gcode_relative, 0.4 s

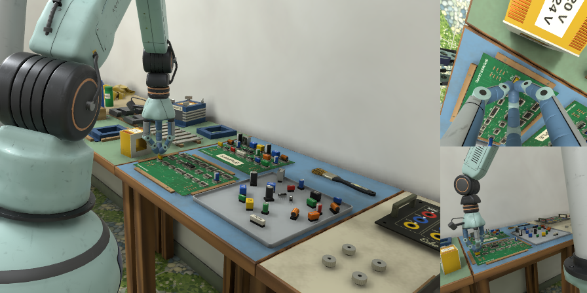R 281 375 44, -1 0 -100, 99 17 -1, 0, tips 0 -8 147, 8 4 147, -6 4 148. Base. Camera -108 -641 411, 48 82 -31, 87 -49 3

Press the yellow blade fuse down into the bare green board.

G91 G1 X-0.7 Y0.2 Z-12.3 A0.0 B0.0 C0.0 S0.4
M100 (thumb) 0.0 1.1 -1.2
M100 (index) -4.0 -2.3 -2.9
M100 (middle) 4.0 -2.3 -2.7
